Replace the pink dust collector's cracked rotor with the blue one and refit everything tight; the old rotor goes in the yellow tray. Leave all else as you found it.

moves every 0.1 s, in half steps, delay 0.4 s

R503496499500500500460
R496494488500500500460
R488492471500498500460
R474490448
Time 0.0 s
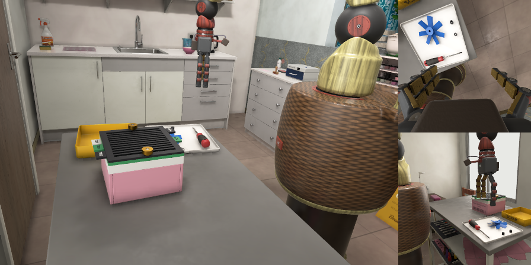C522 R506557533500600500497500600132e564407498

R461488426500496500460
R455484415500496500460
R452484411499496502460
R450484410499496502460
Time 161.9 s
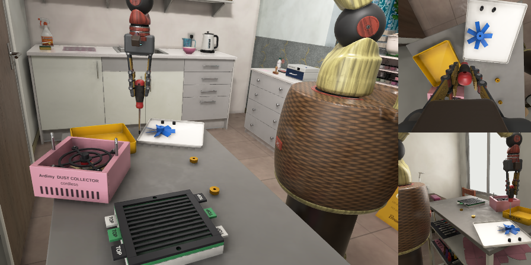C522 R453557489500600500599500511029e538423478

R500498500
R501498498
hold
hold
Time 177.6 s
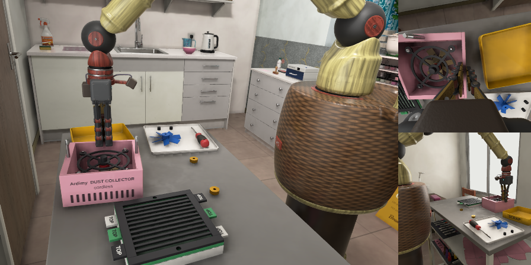C522 R438582439500600500467500594007e518443452

R497494490500458500500
R497494490500460500500
R498494488500460500500
R501494487502460501500
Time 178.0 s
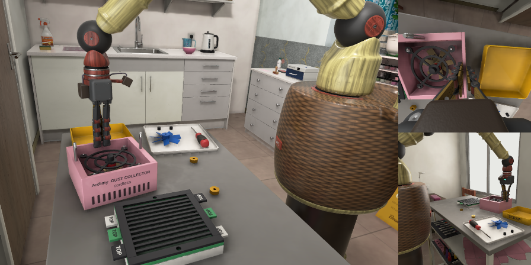C522 R436582437500600499441500581007e517445452

R502494486502460501500
R505494483500458500500
R507494483500458500500
R509494484500460500500
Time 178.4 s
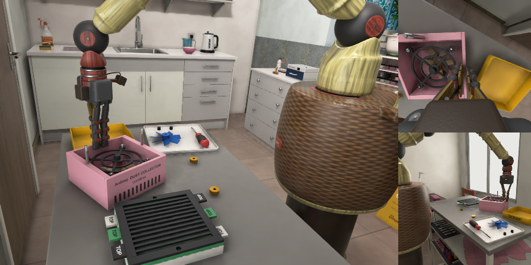C522 R435582434500600499420501560007e517446450

R509494482500460500500
R510494480500460500500
R513494479500462500500
R515494478500462500500
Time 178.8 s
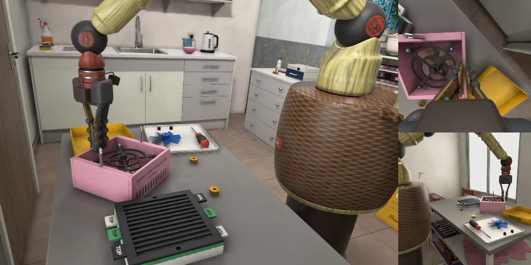C522 R435582430500600500406500535007e517446448

R518494477500462500500
R520494478500462500500
R523494477500462500500
R524494478500464500500
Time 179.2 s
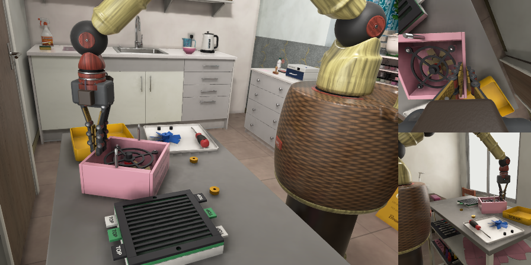C522 R437582426501600500400501507007e518446445

R524494479499466502500
R523494481499468502500
R519494484500472500500
R515494491500480500500
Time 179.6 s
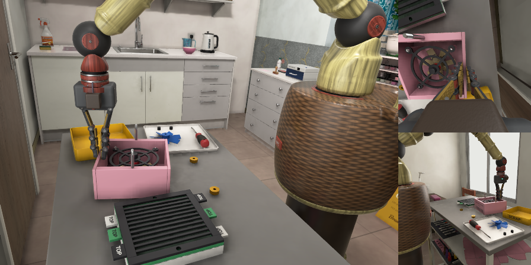C522 R441582420501600500402501480007e520445442

R510494497500488500500
hold
hold
R503494503500498500515
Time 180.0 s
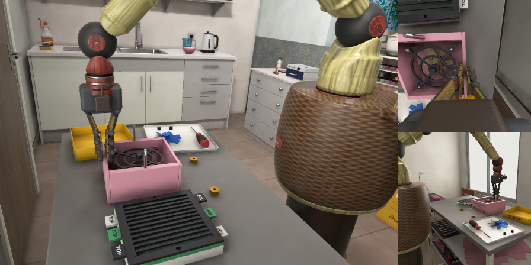C522 R446582416500600500408500461007e522442440

R503494503500500500500
hold
R503494503500500500500
hold
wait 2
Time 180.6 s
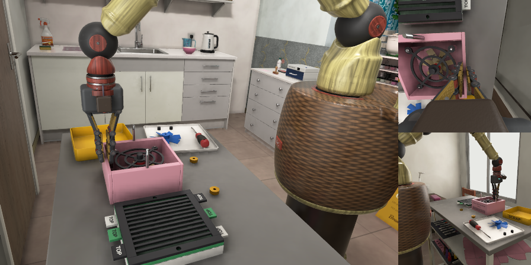C522 R446582415500600500409500459007e522442439

hold
hold
hold
hold
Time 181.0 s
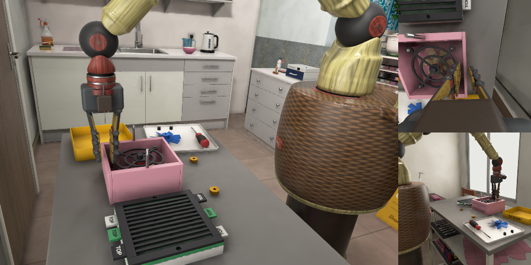C522 R446581416500600500409500459022e522442439

hold
R504496502
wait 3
R503476503500504500500
R503454503500510500523
R503432503500528500500
R507424505500546500500
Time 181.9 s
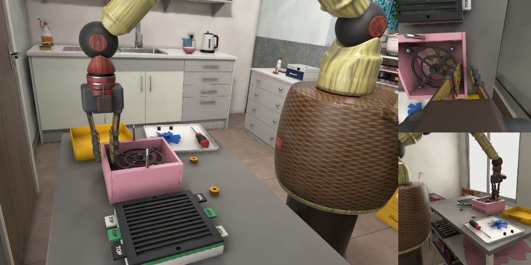C522 R446582415500600500409500459022e522442439

R512430513500554500500
R522450524501552498500
R536474543501554498500
R549486559500558500500
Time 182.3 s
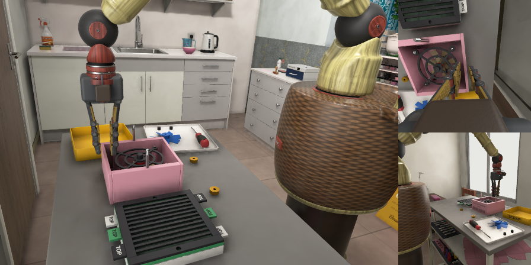C522 R447574416500600500405500469022e525437440

R564494572500564500500
R569494578500570500500
R572496582501572498500
R572496582501572498500
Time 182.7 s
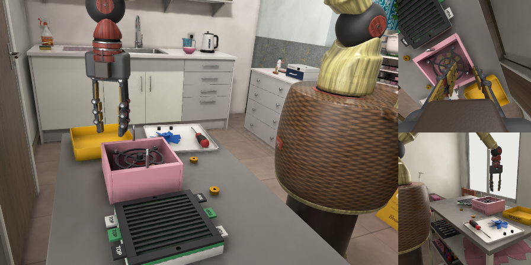C522 R451563421500600500400500509046e531427444

R571496581501572498500
R571496581501572498500
R571496581501572498500
R574498582501572498500
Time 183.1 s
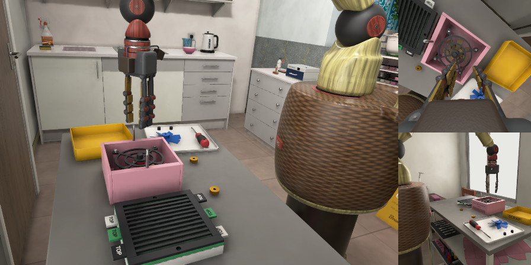C522 R464562437499600500418500557045e538418452

R572496584501572498500
R572496582501572498500
R571496581501572498500
R571500581501572498500
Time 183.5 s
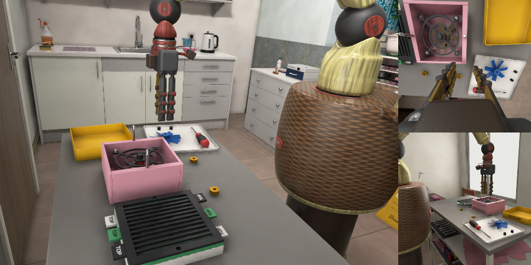C522 R479562455500600500460500592045e545411462

R568506578503574499500
R562516571503576499500
R552532558501576498500
R540550545501574498500
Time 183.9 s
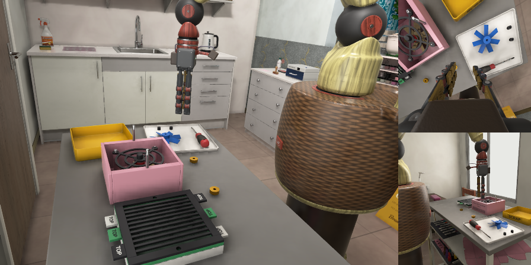C522 R494562473500600499514501599045e553405471

R525570528501572498500
R513578516502570501500
R508570506502554501500
R504550500502536501500
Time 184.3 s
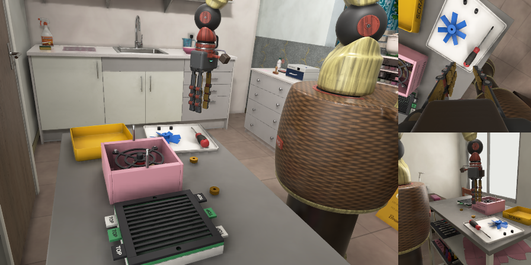C522 R507566488500600499565501576045e556405480

R503524499502520501500
hold
hold
hold
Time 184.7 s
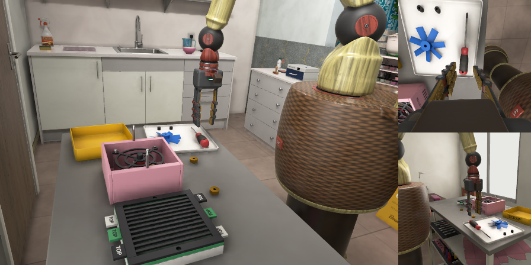C522 R510582493500600500593500536045e546415485

hold
R501498498
R499500497
R501498498
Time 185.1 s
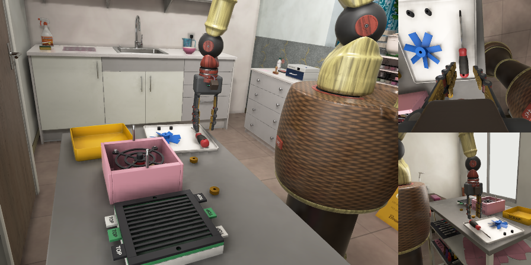C522 R511586493500600500596500527045e544417485

hold
hold
hold
R498514504498498499500
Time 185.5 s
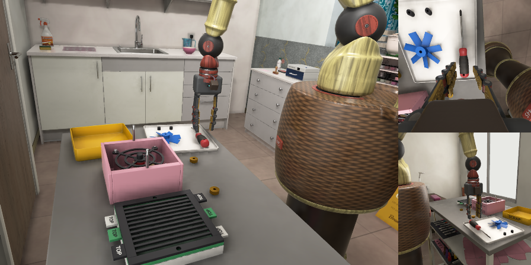C522 R510586493500600500596500527045e544418485

R497530507
R497540507500498500500
R498538506
R501534503
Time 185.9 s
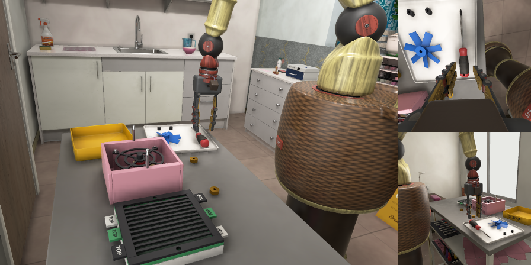C522 R510586493500600500596500528045e544418485

R502528501
R503516499
R504504500
hold
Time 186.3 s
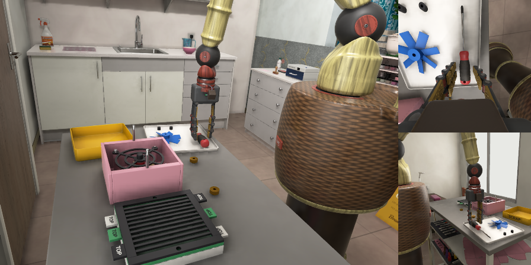C522 R509595494501600500596499529045e538425487

R503496499500500500482
hold
hold
hold
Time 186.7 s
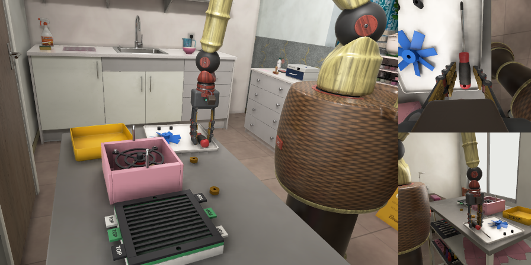C522 R509599494500600500596500529045e536428488

hold
hold
hold
hold
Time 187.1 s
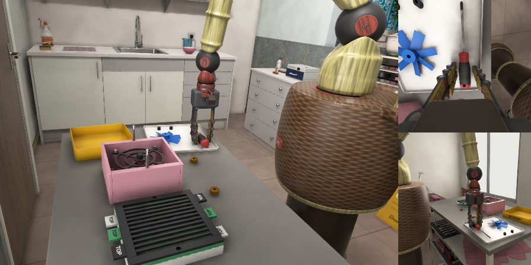C522 R509599494500600500596500529039e536428488

R502498501500500500495
hold
hold
hold
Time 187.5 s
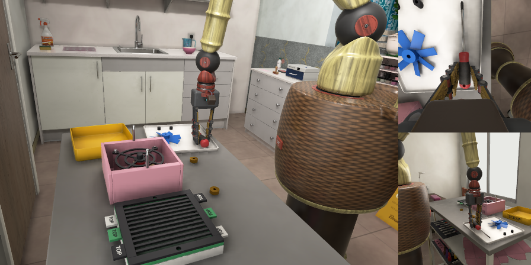C522 R509599494501600500596500529031e536428488

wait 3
R502476501
R502454501
R503432499
R503422499
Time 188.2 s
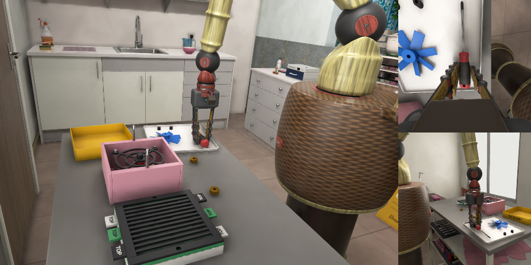C522 R509599494501600500596500529031e536428488

R496418498
R493428497498496499500
R485446494496484498500
R475466492494468498500
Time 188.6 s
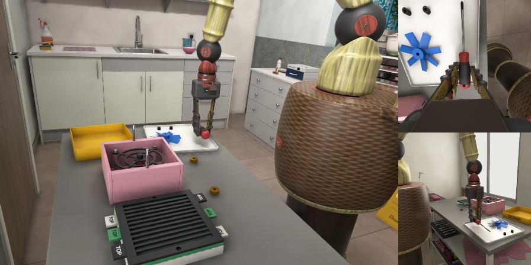C522 R509588494500600500596500529031e541421487

R467480491491456496500
R463486489490450494500
R461490488490448494500
R460490488492446494500
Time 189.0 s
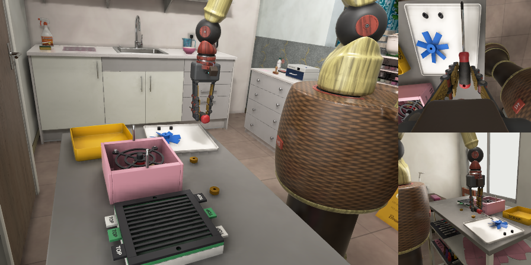C522 R507575493501600498593500537031e550411484

R458490487492446494500
R460492486492446492500
R460492486493446491500
R458492487495448491500
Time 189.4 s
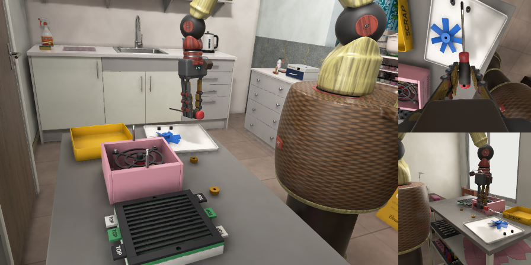C522 R498572491508599493573499569031e547413484

R458492487497448490500
R460492488497446490500
R460492488497446490500
R459492490499448491500
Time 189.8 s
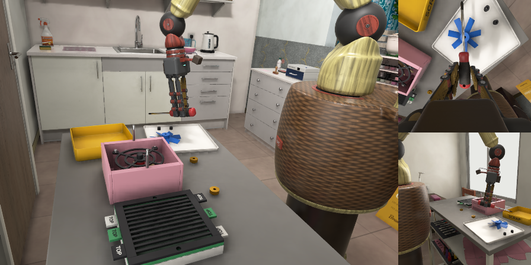C522 R489571487518598492539500592031e540418482

R459492490502448490500
R460492488502446490500
R460492488502446490500
R459492490504446491500
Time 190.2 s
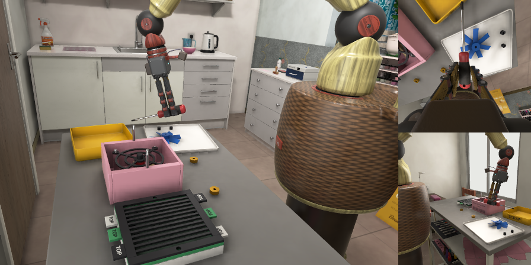C522 R479570485528596500499500600031e532424478

R459490490506446492500
R459492490508446492500
R456492491508446492500
R458492491508446492500
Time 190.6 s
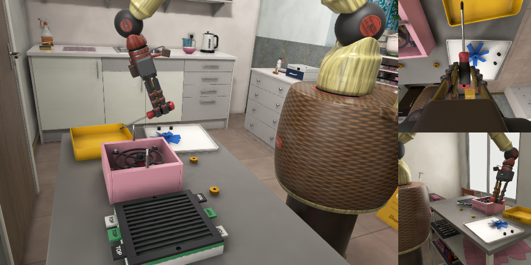C522 R470569482533593514460501591031e526431471

R458492491509448493500
R458492491510448496500
R456490491510446497500
R456490491510446497500
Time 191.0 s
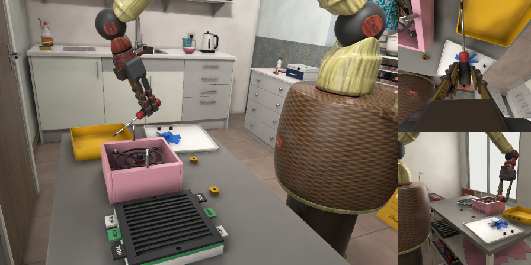C522 R460567479530590532426500568031e522437463

R458492491512446498500
R458492491512446498500
R456492491511446500500
R457492489510446502500
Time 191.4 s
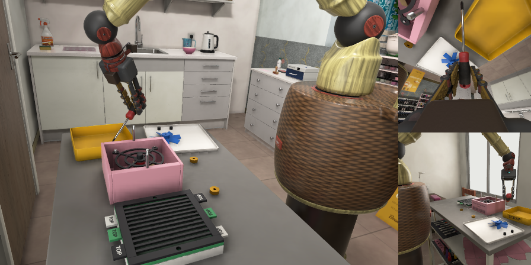C522 R450566477517586548406500534031e520440456

R459492490510446502500
R464492487509448504500
R479496478505462504500
R495500470501478503500
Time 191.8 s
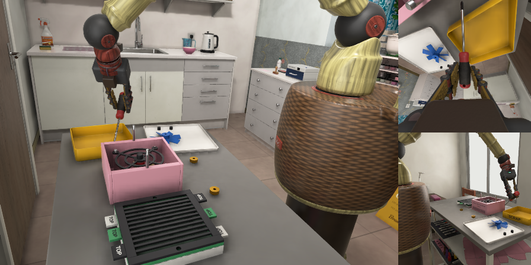C522 R440565474497581559400500494031e521440450

R506494466492490499500
R517486464485498494500
R519468465476500490500
R522460462467500486500
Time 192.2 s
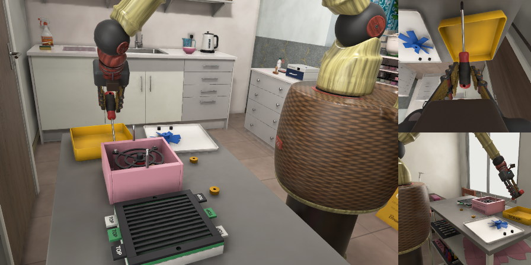C522 R433565469476577559408500462031e524438447

R521456459463502485500
R520458456463502485500
R521464455463500485500
R522468451461500484500
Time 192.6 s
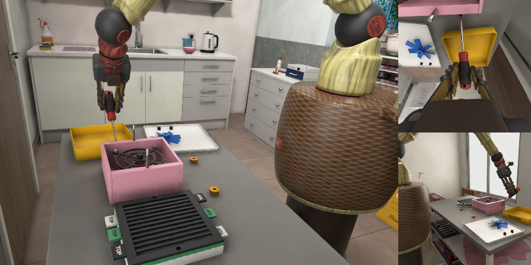C522 R436561461478585549409500459031e527433446

R522474451461500484500
R522478453463500485500
R518480462470500488500
R513482475480500492490
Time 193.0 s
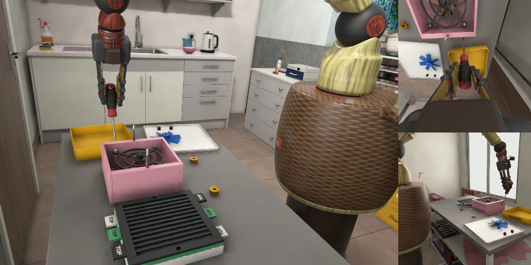C522 R441553451489596525409500459030e532424450

R509486489489502495500
R505492498494502498500
R504496502496500498500
hold
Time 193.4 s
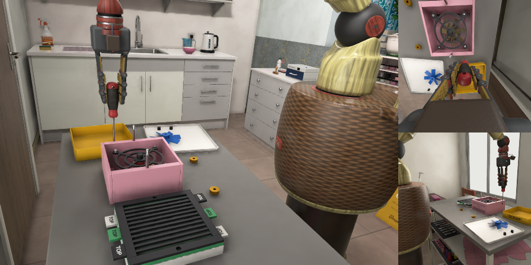C522 R444550442498600504409500459030e533421454

hold
hold
hold
R501490507498518499500
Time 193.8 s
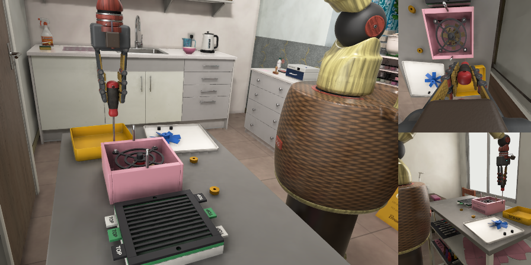C522 R445549441500600501409500459030e533421455

R500482511498538499500
R498476510498568499500
R500478504500594500500
R501480503503606499500
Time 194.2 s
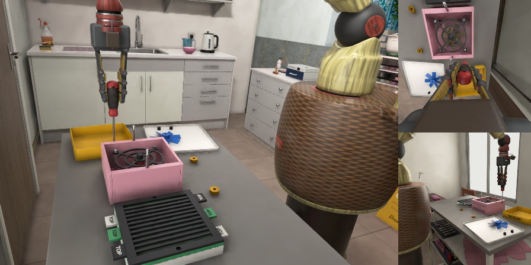C522 R445549441500600501408500461029e533421455

R504482502501606498500
R502480501500606500500
R503480503500608500500
R503480503500608500500
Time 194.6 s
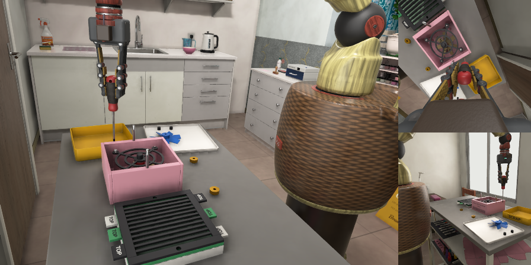C522 R444545442500600500401500517029e534420456

R504482502500608500500
R503484497500608500500
R504488495498608499500
R505490493498608499500
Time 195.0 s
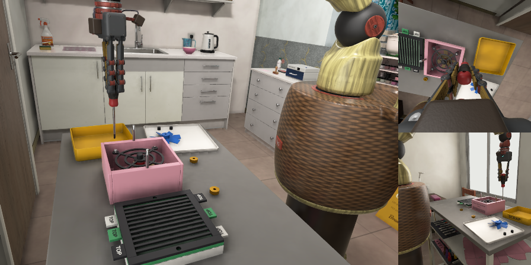C522 R444541442500600500444500583029e535419456

R506492492501608498500
R506494490501608498500
R507496488500608500500
R507496488499608502500
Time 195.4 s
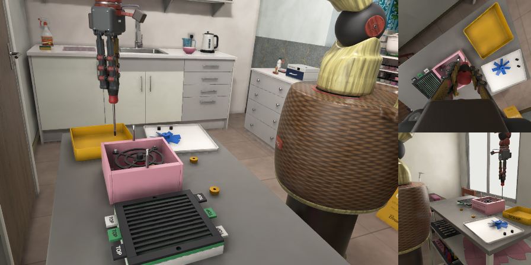C522 R445539441500600500522500598029e536418456

R508496486500608500500
R508496486498608499500
R506496485500608500500
R505496487500608500500
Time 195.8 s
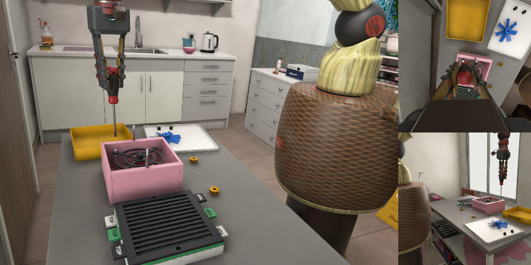C522 R446539438500600500586500551029e537417454

R505496487500608500500
R507496488500610500500
R507496488500602500500
R505496493500562500500
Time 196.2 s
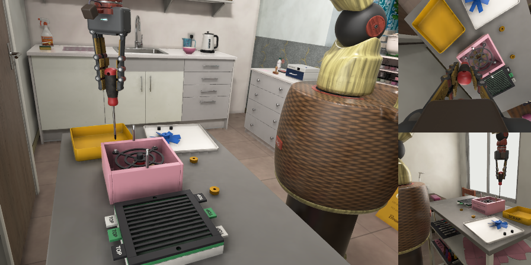C522 R447539434500600500596500472029e537417453

R503496499500522500500
hold
hold
R504496502
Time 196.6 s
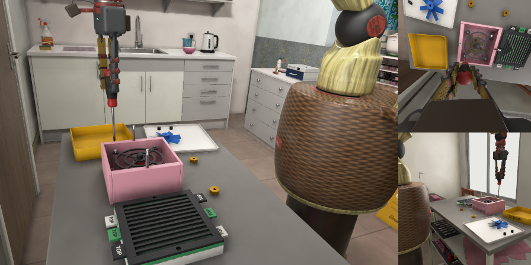C522 R447539431500600500551500414029e538417451

hold
R506494502
R507494505
hold
hold
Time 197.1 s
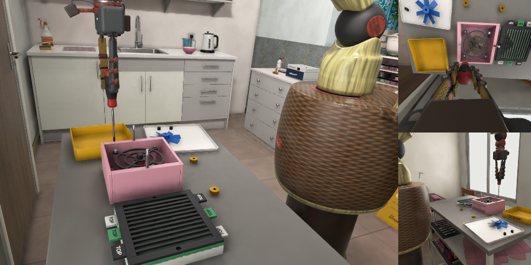C522 R447539431500600500548500412029e538417451

hold
R502508505500506500500
R501520509498510499500
R503526510498508499500
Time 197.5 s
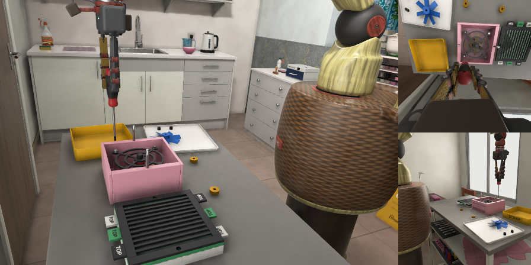C522 R448538431500600500548500412029e538416451

R501522507499504502500
R502516505
R503510503
R503508503
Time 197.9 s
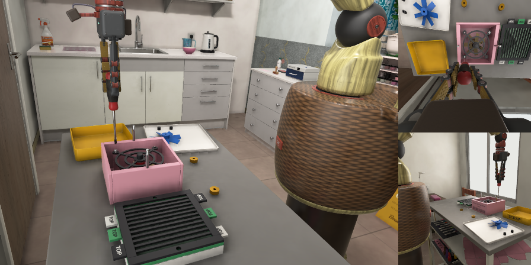C522 R448542432501600500544499410029e537418451

R503506503
R503504503
Re480508496
hold
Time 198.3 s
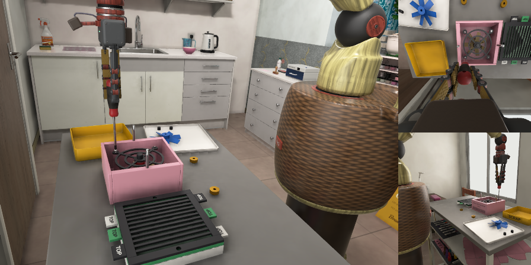C522 R448546433500600500543500410029e536419451

hold
R503504503502476501500
R501504503502452501500
R501504503500442500500
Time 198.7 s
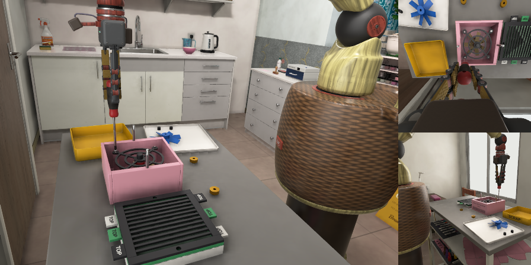C522 R448546433500600499542499409029e535420451

R501506503500442500500
R504506502499442502500
R504504502501440503500
R504504502501440503500
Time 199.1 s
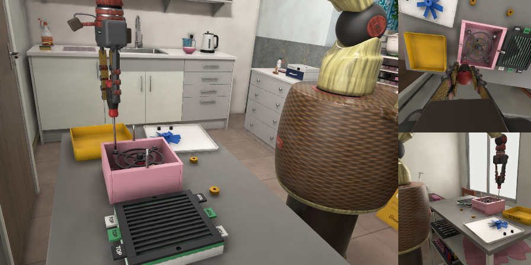C522 R447546433500600500562499421029e535420451

R504504502500442500500
R504504502500442500500
R504504502499442502500
R504504502499442502500
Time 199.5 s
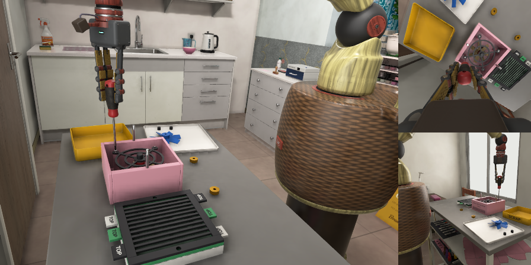C522 R447546432500600500589500455029e535420451

R504506502500440500500
R504506500500440500500
R506504500500442500500
R506502500500442500500
